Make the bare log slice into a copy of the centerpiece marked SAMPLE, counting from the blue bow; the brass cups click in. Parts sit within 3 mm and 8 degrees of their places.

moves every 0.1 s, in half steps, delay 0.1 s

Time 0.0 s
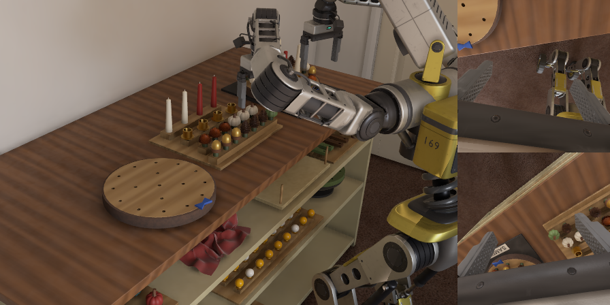C529 R573661675500600500416500446110e642619691 L526666614500600500584500554110e528625543

hold
R500496500 L500496500
R500482500e500482500 L500482500e500484500
R500466500e500466500 L500466500e500466500
R500454500e500458500 L500456500e500456500
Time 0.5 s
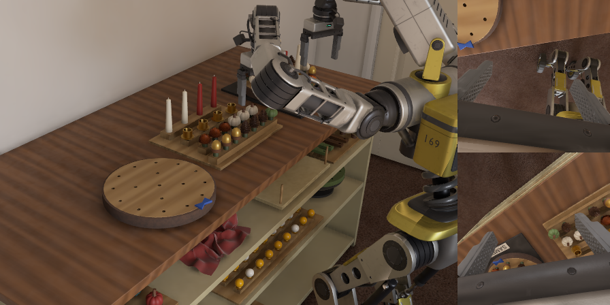C529 R573658675500600500416500446110e642618691 L526663614500600500584500554110e529623543

R500448500e499456498 L500448500e503452501
R500454500e499456498 L500452500e503454501
R500460500e500458500 L500460500e500458500
R500460500e500458500 L500460500e500460500
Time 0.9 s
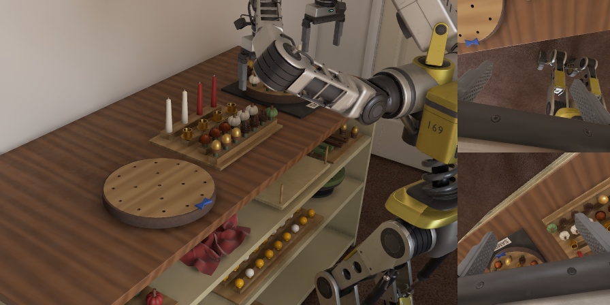C529 R573648675500600500416500446110e642608691 L526653614500600500584500554110e529613543

R500460500e500460500 L500460500e500460500
R500462500e500462500 L500462500e500462500
R500470500e501464502 L500470500e497466499
R500486500e500476504 L500486500e496480500
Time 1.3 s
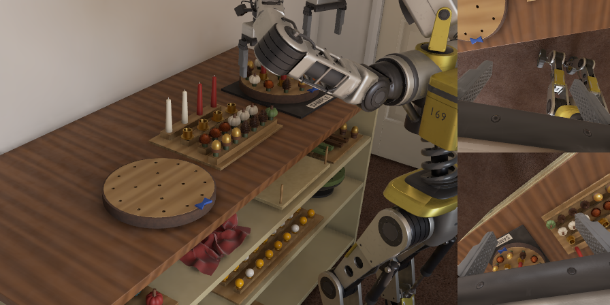C529 R573639675500600500416500446110e642599691 L526644614500600500584500554110e529604543

hold
hold
R500498500
hold
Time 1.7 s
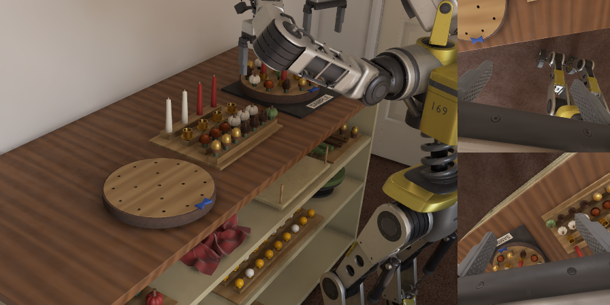C529 R573639675500600500416500446110e642596691 L526643614500600500584500554110e528602543

L500498500
B494500500
B482500500
B468500500
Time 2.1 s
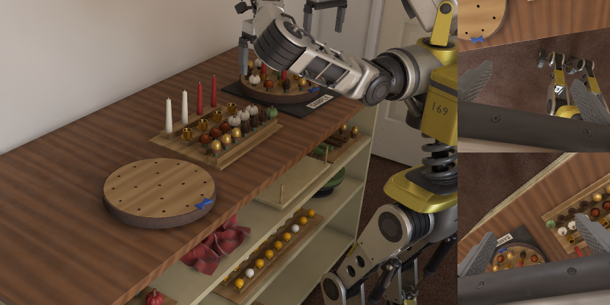C529 R574639673500600499416500446110e644596689 L528643612500600500584500554110e530602540

B456500500
B447500500
B441500500
B441500500
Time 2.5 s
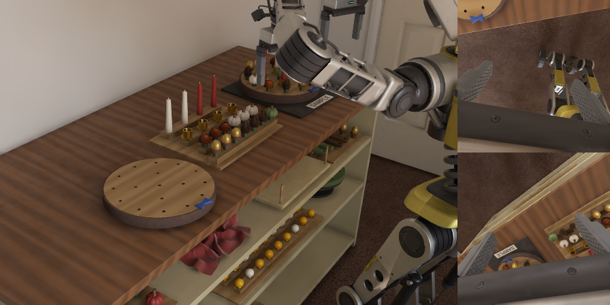C529 R585638657500600500416500446110e652596675 L538643595500600500584500554110e539602527

B444500500
B451500500
B461500500
B475500500
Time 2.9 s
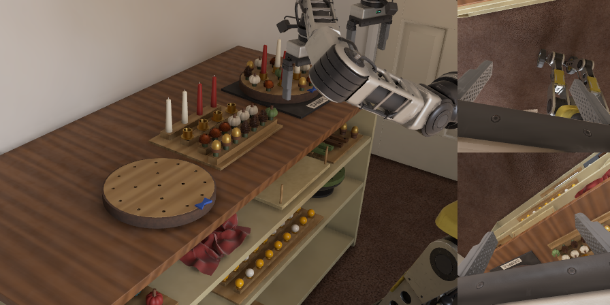C529 R598638636500600500416500446110e666596655 L551643575500600500584500554110e552602506

B489500500
B498500504
B501500514
B500500527
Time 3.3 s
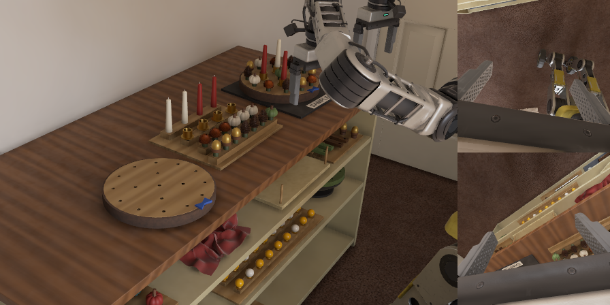C529 R600638632500600500416500445110e669596649 L554643571500600500583500555110e556602500

B499500539
L501500497 B498500550
R497500499 L499500498 B498500558
B498500565
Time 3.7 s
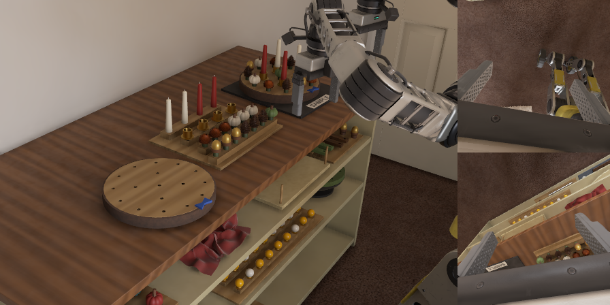C529 R589638621500600500426500433110e655596648 L553643552500600500574500567110e567602483

B498500570
B498500574
L502500499 B498500575
B498500575
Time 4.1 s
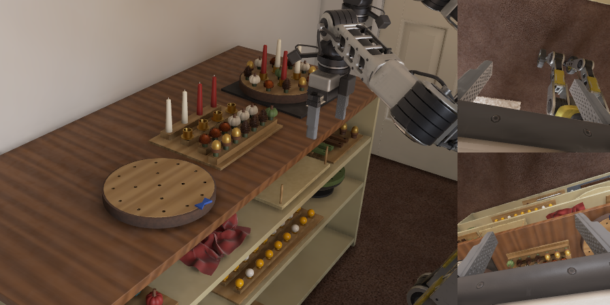C529 R578638604500600500440500420110e640596644 L556643530500600500559500580110e580602467

B498500572
B498500567
B498500560
B499500552
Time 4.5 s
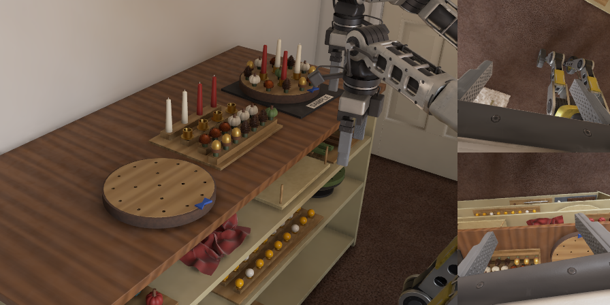C529 R570638581500600500461500408110e618596633 L566643504500600500539500592110e608602446

B499500543
B499500532
R501500502 L498500501 B500500519
B501500508
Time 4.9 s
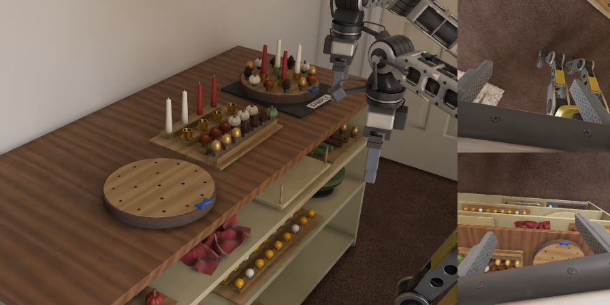C529 R568638571500600500470500405110e611596628 L572643494500600500530500596110e618602441

R499500503 L498500504 B506500504
B516500508
L498500501 B529500515
B540500521
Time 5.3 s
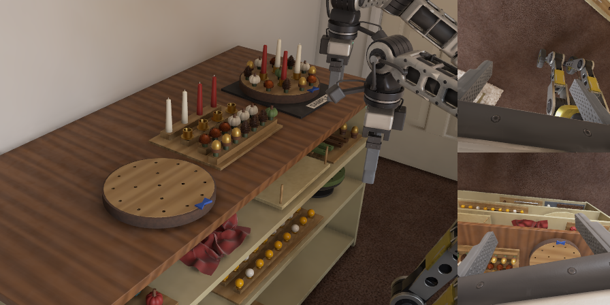C529 R564638571500600500472500404110e607596628 L569643494500600500527500596110e618602441

B550501526
B556502530
B561502532
L499500498 B563502533
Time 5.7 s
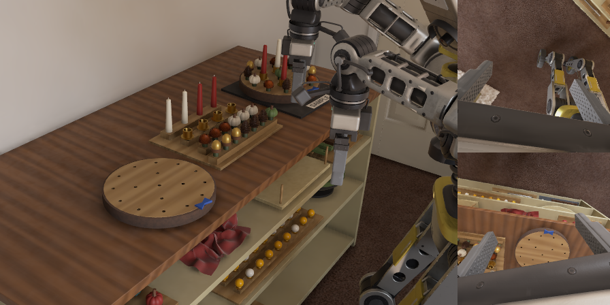C529 R540638568500600500480500402110e581596629 L552643491500600500519500598110e606602443

B563502533
B561502532
B556501530
B549501526
